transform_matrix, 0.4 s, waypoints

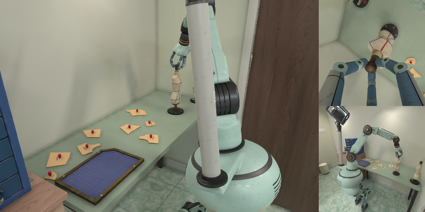R 397 -469 303, 35 -17 -92, -12 97 -22, 20, tips 0 -19 147, 15 8 146, -17 9 146. Base. Camera -294 755 631, 51 -77 -39, -83 -56 0
matrix: -0.930 -0.120 0.346 0.397 -0.188 0.967 -0.170 -0.469 -0.315 -0.224 -0.922 0.303; gripper: 0.020; thumb: 0.000 -0.019 0.147; index: 0.015 0.008 0.146; middle: -0.017 0.009 0.146
base: 0.000 0.000 0.000

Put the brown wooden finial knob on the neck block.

matrix: -0.930 -0.120 0.346 0.397 -0.189 0.967 -0.170 -0.469 -0.314 -0.224 -0.923 0.296; gripper: 0.006; thumb: -0.001 -0.010 0.143; index: 0.010 0.006 0.144; middle: -0.008 0.001 0.142
